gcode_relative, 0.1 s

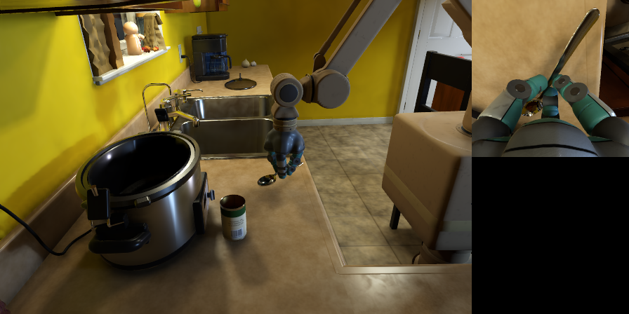R 62 -556 54, 0 -1 -100, 72 70 -1, 9, tips 0 -16 120, 13 7 121, -12 7 121. Camera 794 -643 446, -90 -5 -43, -3 100 -5

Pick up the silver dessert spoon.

G91 G1 X0.5 Y-0.4 Z0.8 A-0.1 B-0.2 C-0.5 S0.0
